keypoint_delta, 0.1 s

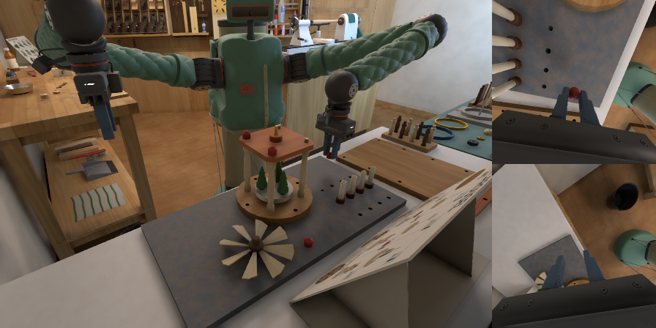R -291 216 528, 0 100 0, -32 0 95, 35. L 261 405 761, -1 100 0, -55 -1 83, 20. Camera 1287, -1 50 87, 100 2 0

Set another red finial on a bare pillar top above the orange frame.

R499501499 L456451480510501483488501516
